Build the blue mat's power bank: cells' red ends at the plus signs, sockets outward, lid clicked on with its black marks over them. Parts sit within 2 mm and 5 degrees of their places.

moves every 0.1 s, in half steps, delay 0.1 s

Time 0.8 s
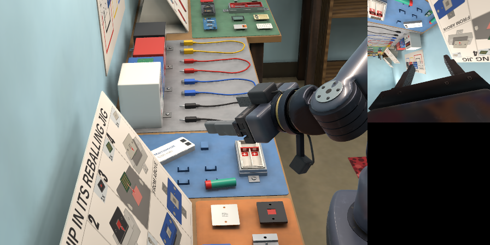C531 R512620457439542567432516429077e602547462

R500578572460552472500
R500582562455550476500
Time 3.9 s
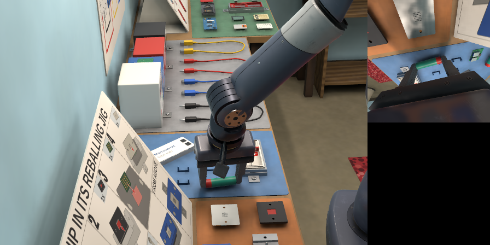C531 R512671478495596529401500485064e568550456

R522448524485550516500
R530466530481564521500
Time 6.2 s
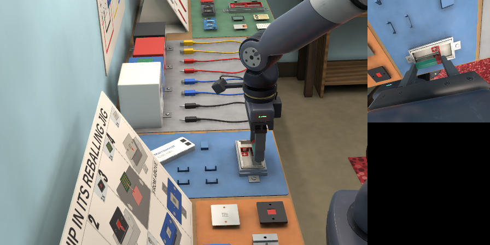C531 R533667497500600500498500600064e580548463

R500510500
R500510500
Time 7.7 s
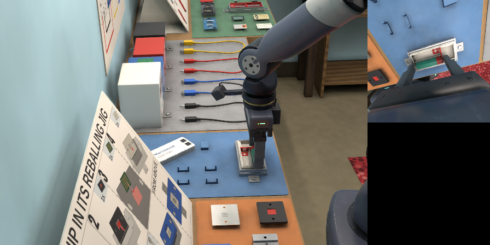C531 R533670497500600501498499600077e578548465

R497472500
R482454496502498506500
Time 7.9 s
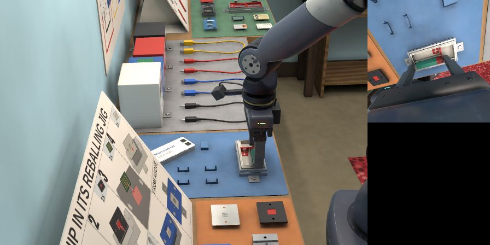C531 R533670497500600500498500600077e578548465

R442456488509498523500
R407466481516498535500
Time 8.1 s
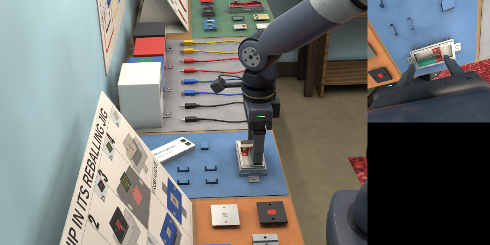C531 R531665497498600501497499600077e581548462

R388482475516496535500
R380494474512494531500
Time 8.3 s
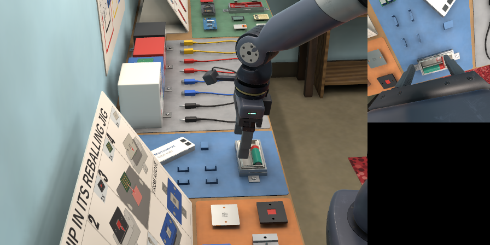C531 R521661495485599507497493600077e584547460

R377500473504494519500
R380502474497496510500
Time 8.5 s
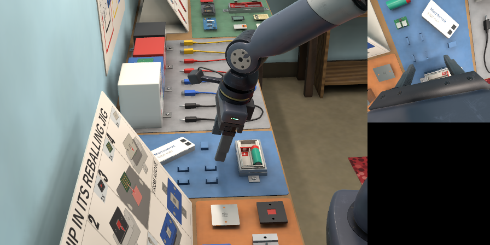C531 R508661492474596511496487599077e580548460

R381502476488494504500
R386504476482494503500
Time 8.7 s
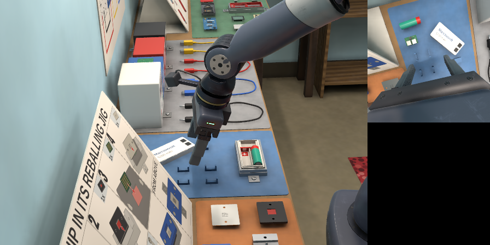C531 R495661489471595510495488599077e571549462

R399512480482494506500
R418522483486494508500
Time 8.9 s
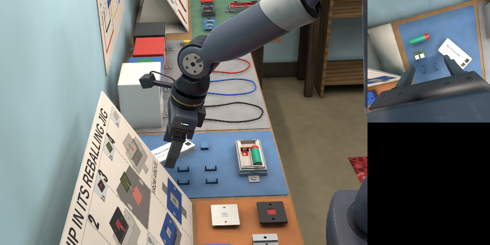C531 R482661487470595504493494600077e562552464

R447532489493496508500
R474534494
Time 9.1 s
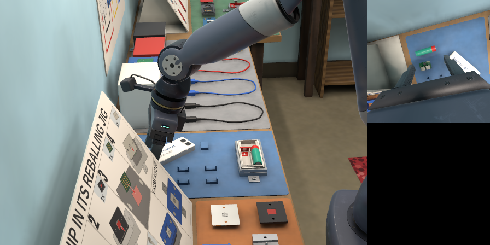C531 R473663485468595498491499600077e555555466

R492520499500500503500
hold
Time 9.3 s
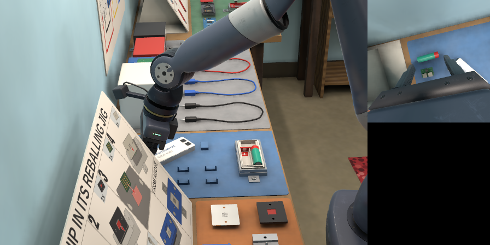C531 R470667484466594497490500600077e551558467

hold
hold
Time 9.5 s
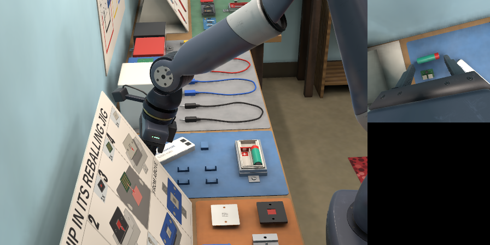C531 R469668484466594497490500600077e551558467

hold
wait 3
R494512499
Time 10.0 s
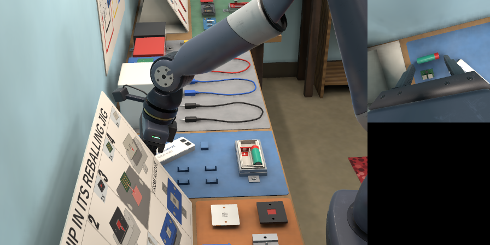C531 R469668484466594497490500600077e551558467

R488524497
R488526497
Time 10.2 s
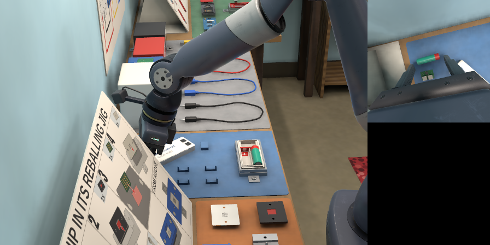C531 R469670484466594497490500600077e550558467

R492520499
R497510500
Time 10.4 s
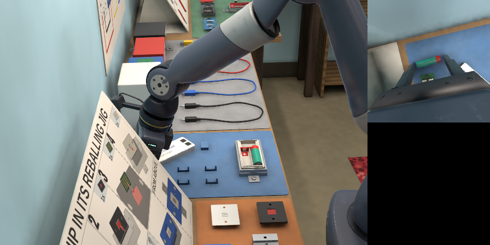C531 R467672483466594497490500600077e547560468

hold
hold
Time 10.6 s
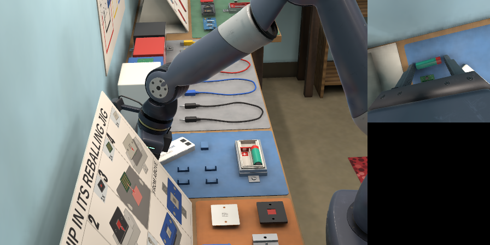C531 R467673483466594497490500600077e546561468

hold
R501500502500500500483
hold
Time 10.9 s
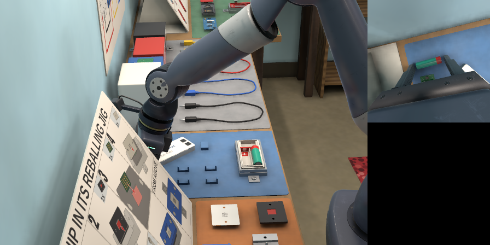C531 R467673483466594497490500600077e546561468

hold
R502498499
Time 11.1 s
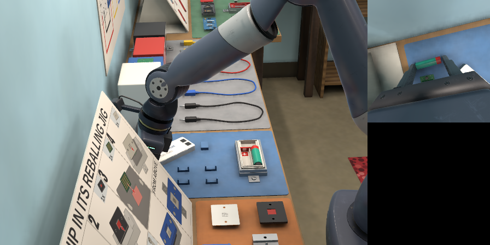C531 R467673483466594497490500600066e546561468

hold
hold
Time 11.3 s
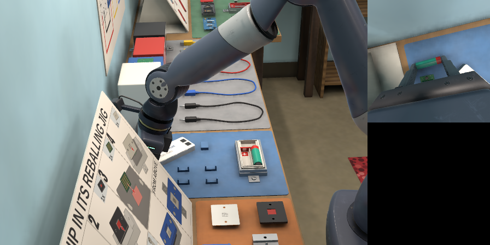C531 R467673483466594497490500600064e546561468

R503486500
R504462502
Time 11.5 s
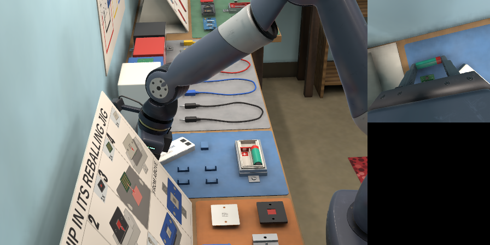C531 R467673483466594497490500600064e546561468

R522444506502500499500
R554440513505502494500
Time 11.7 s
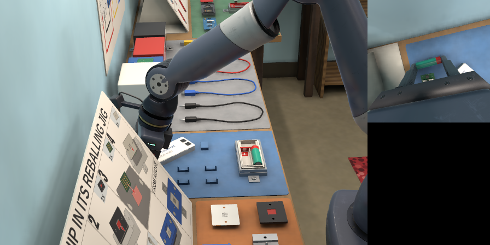C531 R467670483466594497490500600064e548559467

R586454519512506493500
R605478525518508497500
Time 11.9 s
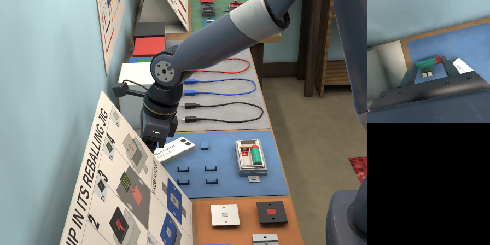C531 R472663485468595499491498600064e555556466

R613494526516508498500
R618500526510506497500
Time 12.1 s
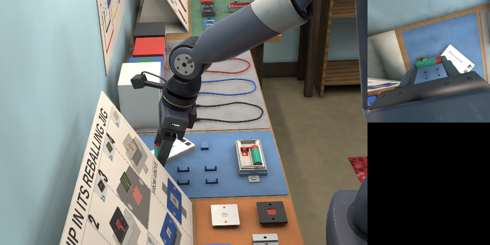C531 R483661487469595506494492599064e564552464

R619500527502504489500
R620500529494504478500
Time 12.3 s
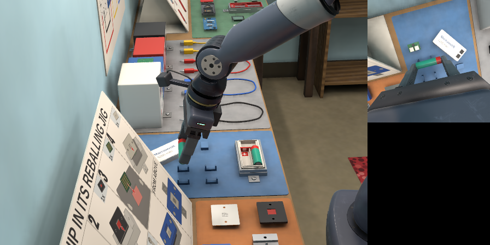C531 R493661489469595510495488599064e573549462

R614504528488504467500
R605510525483504460500
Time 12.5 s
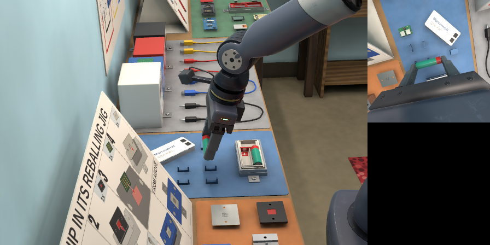C531 R509661493476597508496490599064e579548461

R580518518487504465500
R548528512493502480500
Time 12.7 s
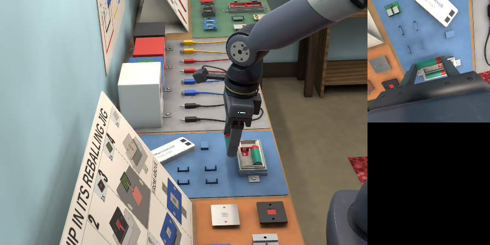C531 R521661495490599503497497600064e581548462

R524528505499500491500
hold
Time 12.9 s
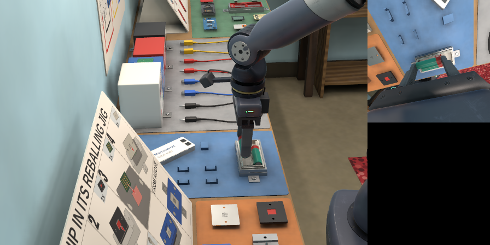C531 R526664497498600500498500600064e579548463

R501502502
hold
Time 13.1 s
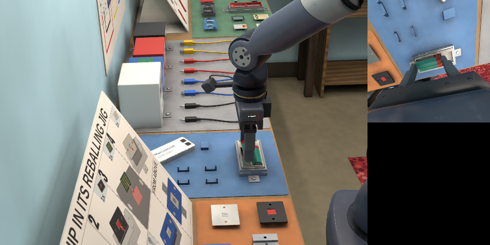C531 R528666497500600500497500600064e578548464

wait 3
R500502500
R500504500
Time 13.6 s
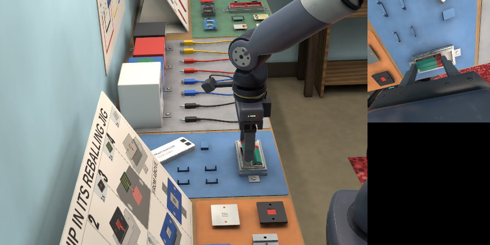C531 R527666497500600500497500600064e577548464

R500508500
R500510500
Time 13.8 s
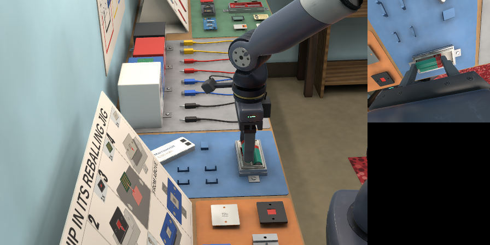C531 R527667497500600500497500600064e577548465

R500510500
R500510500
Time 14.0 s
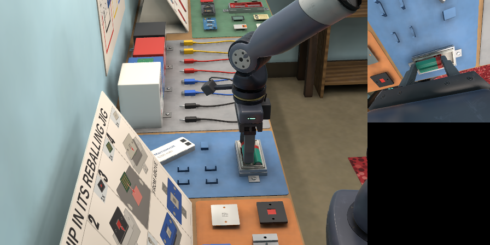C531 R527668497500600500497500600064e576549465

R502510499
R502510499
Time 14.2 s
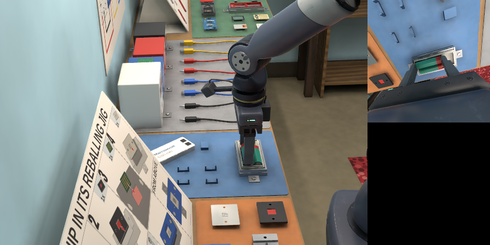C531 R527669497500600500497500600064e575549466

hold
hold
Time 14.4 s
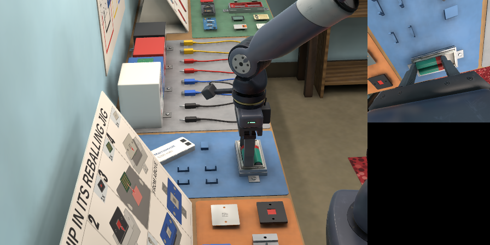C531 R527670497500600500497500600064e575549466

hold
R500500500500500500510
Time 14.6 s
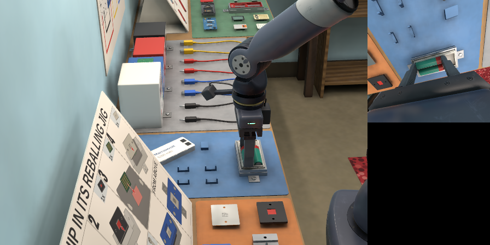C531 R527670497500600500497500600064e575549466

R500500500500500500508
hold
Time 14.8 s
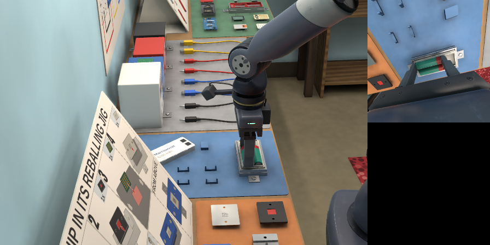C531 R527670497500600500497500600065e575549466

hold
hold
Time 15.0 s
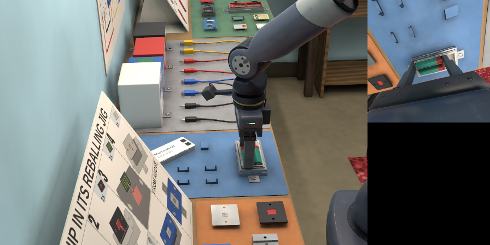C531 R527670497500600500497500600072e575549466

R497484500
R493460498
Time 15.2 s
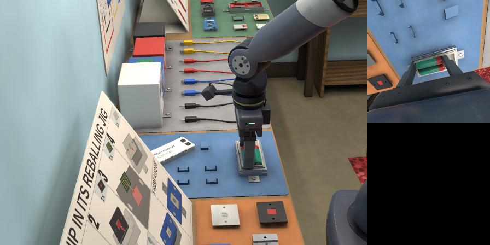C531 R527670497500600500497500600072e575549466

R466452488505500511500
R427460474512498526500
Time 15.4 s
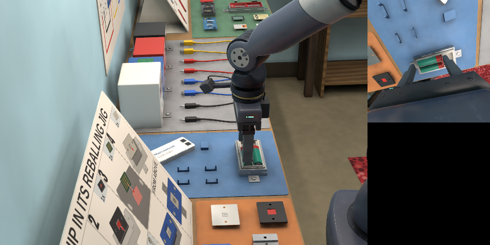C531 R526665496499600501498499600072e577548464

R397476464513498535500
R382490457513496538500
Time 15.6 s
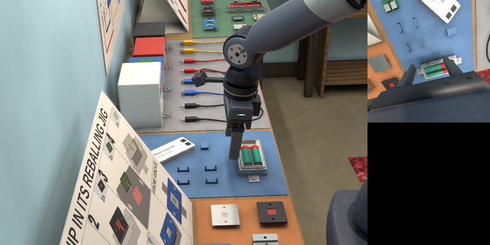C531 R516661493488599506497494600072e580548461

R381498456502496516500
R386500459490496483500
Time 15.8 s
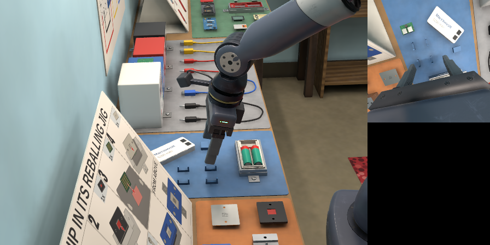C531 R503661488476597510497489599072e578548460

R398510465485498466500
R413524469488498467500
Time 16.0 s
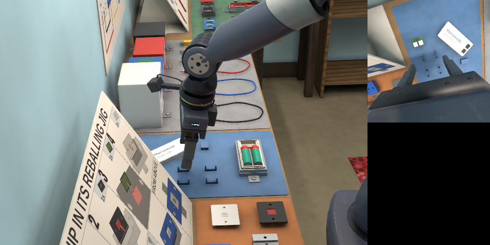C531 R491661484486599505495494600072e567550462

R443534480492498479500
R470540490496498491500
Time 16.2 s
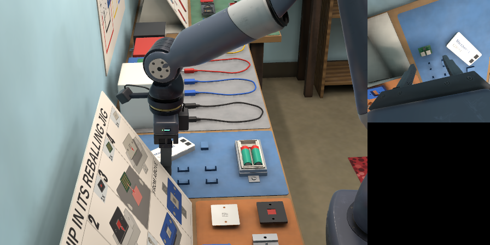C531 R483664481498600501494499600072e554556464

R489532495
hold
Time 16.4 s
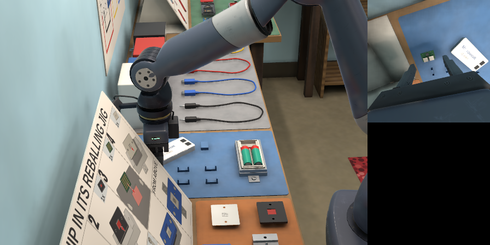C531 R480668480501600500493500600072e547560465

hold
R501502502500500500471
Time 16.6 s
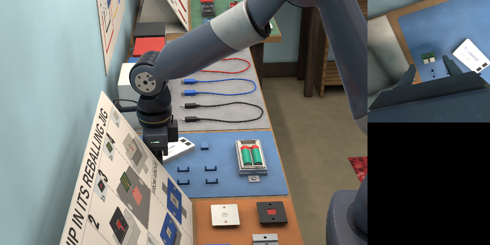C531 R480669480500600500493500600072e546560465

R501514502
R501524502
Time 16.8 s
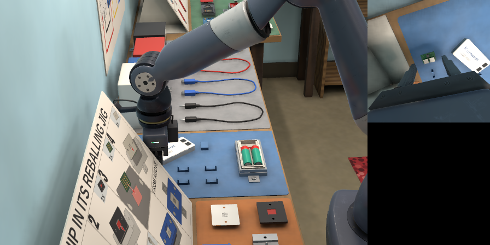C531 R480670480500600500493500600063e546560465

R503526500
R503522500
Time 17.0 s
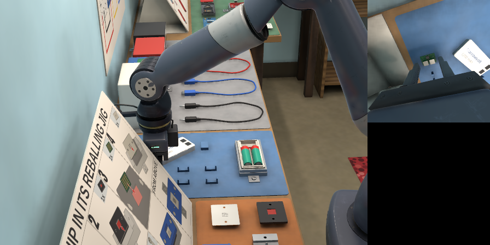C531 R480673480501600500493500600045e544561465

R500512500
hold
